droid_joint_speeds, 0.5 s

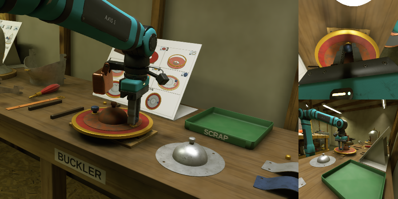R joints -26 -9 114 0 75 -99, 511 218 59, 0 0 -100, -82 -57 0, 23. Camera 58 -403 342, 61 74 -28, 79 -61 7

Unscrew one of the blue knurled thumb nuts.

[0.00, 0.00, 0.00, 0.00, 0.01, -1.49, 1.00]
